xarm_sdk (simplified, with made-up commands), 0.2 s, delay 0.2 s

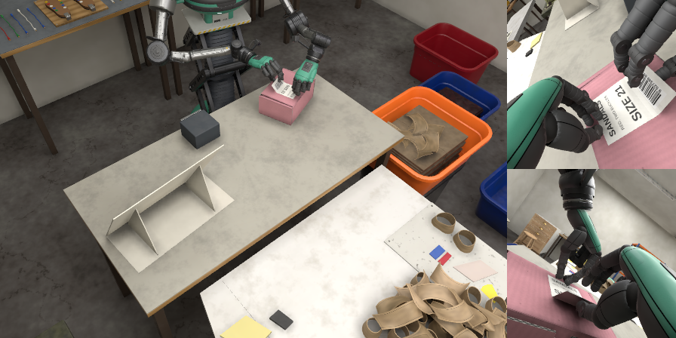R 480 79 137, 65 32 -69, 62 30 72, 21, tips 17 27 125, 24 62 125, 6 63 125, -10 41 66, -21 39 59. L 551 142 112, -5 -4 -100, -57 82 -1, 4, tips 16 -38 124, 24 -57 125, 6 -57 126, -10 -40 66, -21 -39 60. Base. Camera 1828 -637 1341, -59 27 -76, 40 91 1
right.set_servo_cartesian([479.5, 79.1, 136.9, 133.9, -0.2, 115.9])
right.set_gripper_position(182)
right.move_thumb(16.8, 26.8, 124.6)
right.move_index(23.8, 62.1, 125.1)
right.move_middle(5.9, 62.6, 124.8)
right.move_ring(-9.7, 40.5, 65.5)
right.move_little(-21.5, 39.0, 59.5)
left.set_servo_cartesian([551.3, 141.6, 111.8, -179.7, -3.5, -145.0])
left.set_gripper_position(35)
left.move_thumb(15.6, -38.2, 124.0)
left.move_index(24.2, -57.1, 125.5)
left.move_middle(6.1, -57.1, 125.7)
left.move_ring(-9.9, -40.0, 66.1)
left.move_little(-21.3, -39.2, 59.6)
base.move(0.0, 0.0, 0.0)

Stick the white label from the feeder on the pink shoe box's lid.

right.set_servo_cartesian([499.6, -17.3, 160.1, 133.8, -0.3, 115.8])
right.set_gripper_position(136)
right.move_thumb(14.8, 31.3, 123.9)
right.move_index(23.8, 61.3, 125.2)
right.move_middle(5.9, 62.7, 124.8)
right.move_ring(-9.8, 40.5, 65.6)
right.move_little(-21.1, 39.0, 59.1)
left.set_servo_cartesian([551.7, 143.9, 101.1, -180.5, -3.8, -144.8])
left.set_gripper_position(100)
left.move_thumb(14.0, -35.4, 124.8)
left.move_index(23.6, -57.2, 125.4)
left.move_middle(7.1, -65.4, 128.7)
left.move_ring(-9.5, -40.1, 66.0)
left.move_little(-20.5, -39.2, 59.1)
base.move(0.1, 0.2, 0.0)
